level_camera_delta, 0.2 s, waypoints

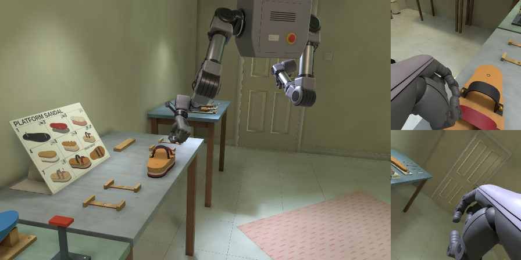R 534 212 1903, 4 91 41, 10 -41 91, 5, tips 16 32 108, 22 61 109, 5 44 74, -11 40 66, -27 38 59. L -100 423 1329, -49 83 -25, -61 -13 78, 0, tips 15 -41 108, 21 -51 109, 5 -44 71, -11 -41 63, -27 -38 57. Base. Camera 526, 1 26 97, 100 -3 0

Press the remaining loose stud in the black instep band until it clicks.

R500500500500500500501t500501500i500500500m500500499r500500499l500500499 L494497498499480499500t501499500i500503499m500500498r500500497l500500499 B500500500
